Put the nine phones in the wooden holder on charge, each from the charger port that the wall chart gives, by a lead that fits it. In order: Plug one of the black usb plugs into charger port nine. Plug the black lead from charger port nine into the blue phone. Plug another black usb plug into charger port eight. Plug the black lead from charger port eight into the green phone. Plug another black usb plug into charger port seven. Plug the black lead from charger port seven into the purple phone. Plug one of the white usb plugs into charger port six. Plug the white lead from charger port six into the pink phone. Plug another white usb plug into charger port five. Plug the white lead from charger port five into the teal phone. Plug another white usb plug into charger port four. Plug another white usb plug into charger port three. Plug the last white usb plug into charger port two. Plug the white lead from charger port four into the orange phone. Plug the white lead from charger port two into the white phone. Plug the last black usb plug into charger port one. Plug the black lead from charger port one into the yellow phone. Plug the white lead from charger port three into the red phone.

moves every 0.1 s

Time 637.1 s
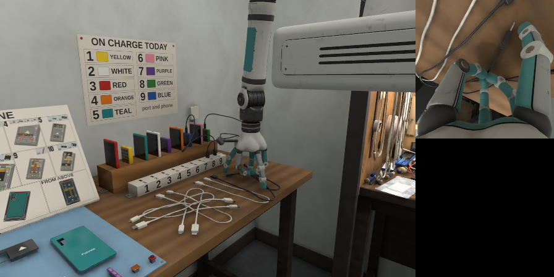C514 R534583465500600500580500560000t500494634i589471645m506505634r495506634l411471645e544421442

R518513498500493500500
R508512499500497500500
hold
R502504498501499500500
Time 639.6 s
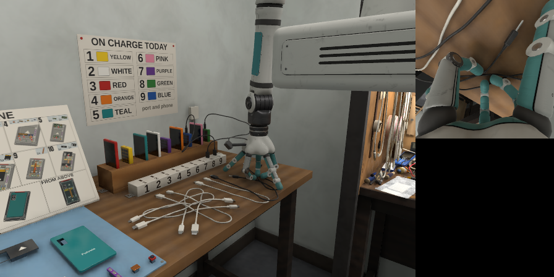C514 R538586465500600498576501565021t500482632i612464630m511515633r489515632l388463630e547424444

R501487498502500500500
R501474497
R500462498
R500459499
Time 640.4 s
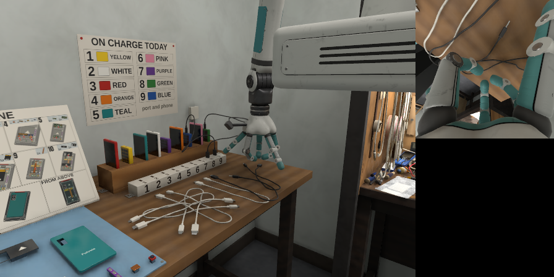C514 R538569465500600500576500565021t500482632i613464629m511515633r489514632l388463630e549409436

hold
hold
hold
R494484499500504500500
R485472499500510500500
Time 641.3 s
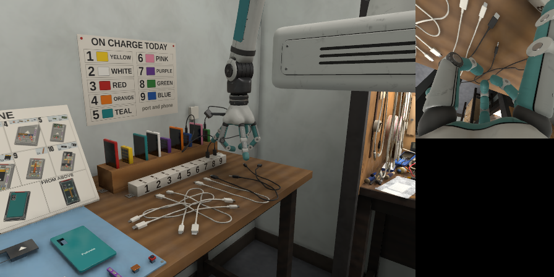C514 R520561464500600500594500533021t500482632i613464629m511515633r489514632l388463630e541404429

R469512497500519500500
R484518498500512501500
R494514499500506501500
hold
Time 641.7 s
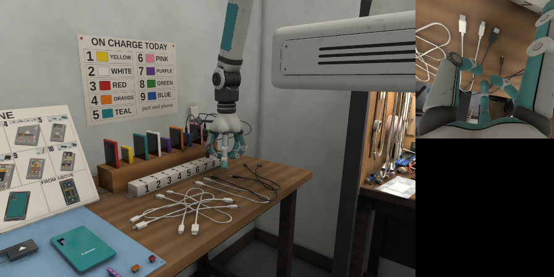C514 R512567463500600500598500517021t500482632i613464629m511515633r489514632l388463630e534410430

hold
hold
hold
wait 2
R501510499
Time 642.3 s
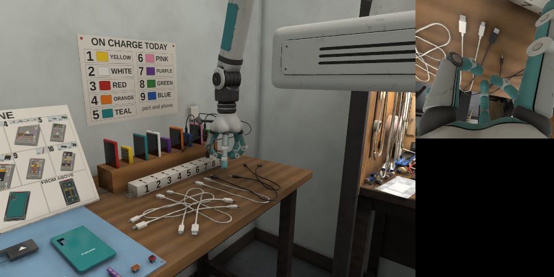C514 R513567463500600500598500518021t500482632i613464629m511515633r489514632l388463630e534410430

R501521499
R500526499
R500525500
R501525499
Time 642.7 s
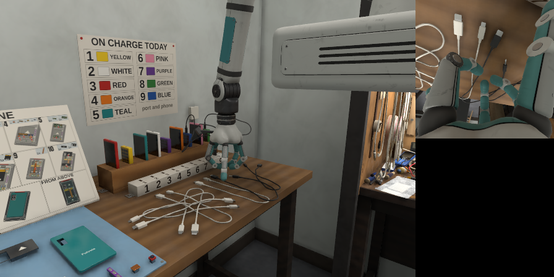C514 R512577463500600500598500518021t500482632i613464629m511515633r489514632l388463630e531419434

R501524500
R501521500
R500516500
R501511499
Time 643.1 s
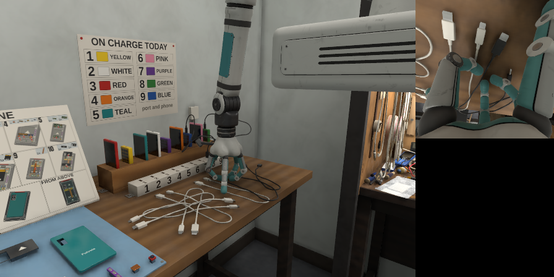C514 R512586463500600500598500518021t500482632i613464629m511515633r489514632l388463630e529427437

R501507499
R501503500
Rr500500501
R500501500
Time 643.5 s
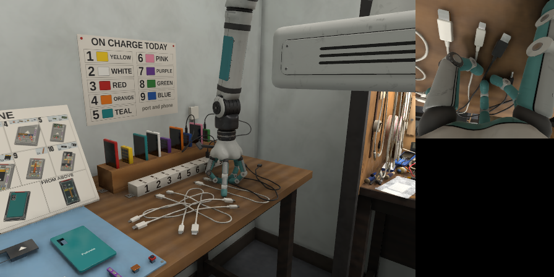C514 R513588463500600500598500518020t500482632i613464629m511515633r489514631l388463630e529428437

Rr501501502
hold
R500502500r501501503
R500503500
R500503500
hold
R500503500t500500501r501501504
Rr501502504
hold
R500505500r501502504
R500506500
hold
Rr501502505
hold
Rm500499500r500503505
Rt500502500m499499500r500502503
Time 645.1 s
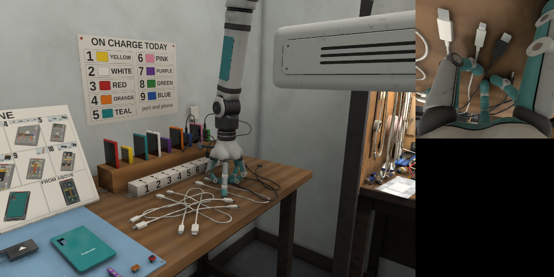C514 R513588463500600500598500518020t500482633i613464629m511515633r490514632l388463630e529429438

Rt500505500m497496500r500501502
Rr500501501
Rt500505500m497496500
Rt500504500m497496500r499502502
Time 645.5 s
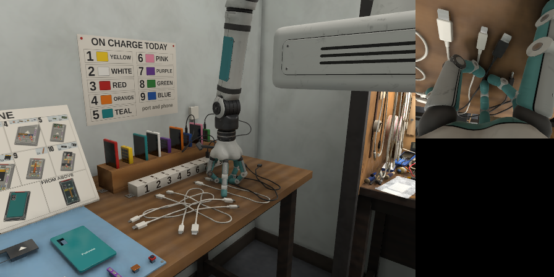C514 R513589463500600500598500518013t500488632i613464629m508511632r489514630l388463630e529429438

Rt500504501
Rt500504501m498497501
Rt500504501m498497501r499503503
Rt500504501m498497501
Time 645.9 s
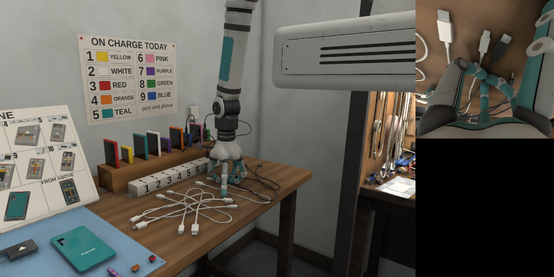C514 R512589463500600500598500518008t500493632i613464629m505507632r488515630l388463630e529429438

Rt500504501m497496502
Rt500499501m498497502
Rt500505496i499500501m497495496r503497499l501501501
Rt500512489i496501504m494490490r506492495l503501503
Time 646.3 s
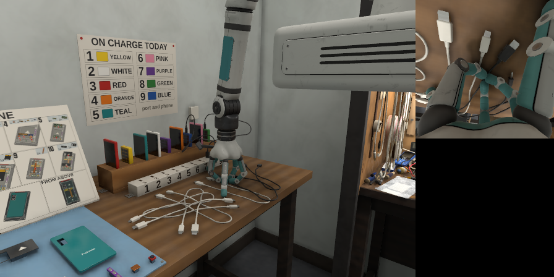C514 R512588463500600500598500518006t500493633i613464630m504507633r488515630l389464631e529429437

Rt500517485i493502506m491487487r509489492l506502506
Ri493502506m491487487l507502506
Rt500515486i494502505r507493494l507503506
Ri494502505r506496495l506502505
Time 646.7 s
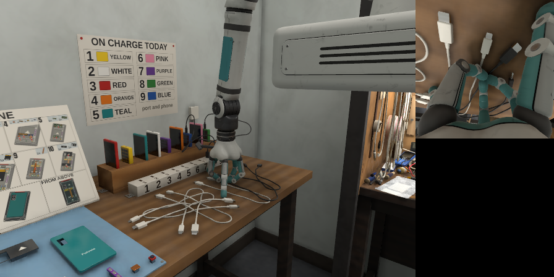C514 R512589464500600500598500518000t500496632i608465633m504508632r492506627l391465633e529429438

Rm491485488l508502506
Ri494502505r505498497l508502506
R502503499i492502506
R502496499l507502505
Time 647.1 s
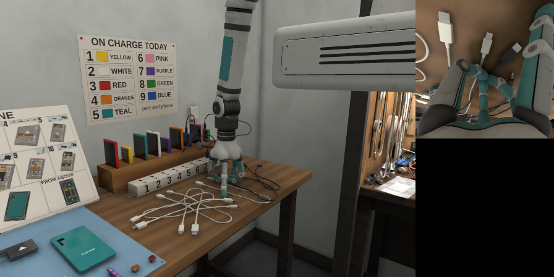C514 R512588463500600500598500518000t500496632i607465635m504508632r492506627l393465634e529429438

R502488499t500515486i492502506
R502485499m490484487l506502505
R501487499i496502503r505497496l506502504
R501493499t500515485i497501502l507502504
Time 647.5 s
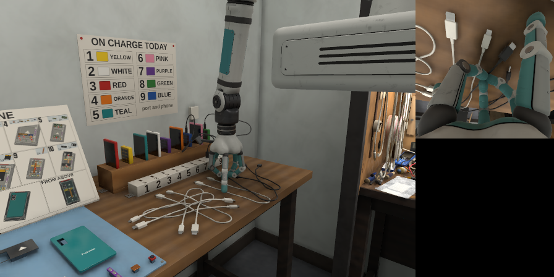C514 R512583463500600500598500518000t500496633i599468640m504508633r492506627l401468640e530424436

Rl504501502
Rt500516484m490483486l504501502
Ri499500501r506497496l504501502
hold
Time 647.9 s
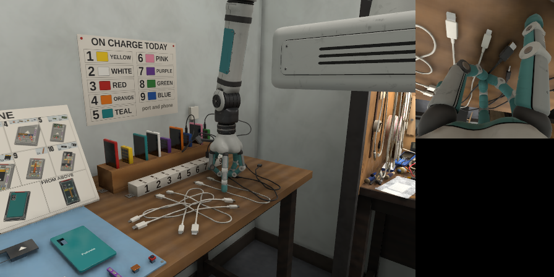C514 R512583463500600500598500518000t500496633i598468641m504508634r492506627l407469643e530424436

R502499499500499500500m489483486l504501502
R511498497500494500500i501500499l503501501
R521497495500489500500m489482485l503501501
R526498494500486501500t500517483m489482485r506496495
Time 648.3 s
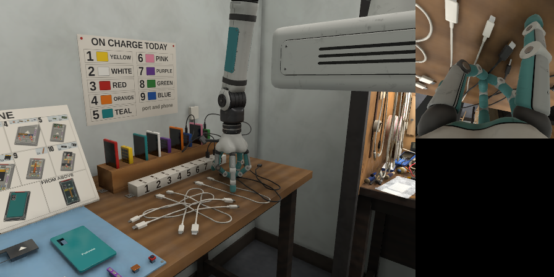C514 R518583462500600500596500528000t500496634i598468641m504508634r492506628l411471645e532422437

R523502495500486501500i498500501
R515508497500490500500i497501502
R507513498500495499500i496501502m488482485
R503509499500498499500t500518482
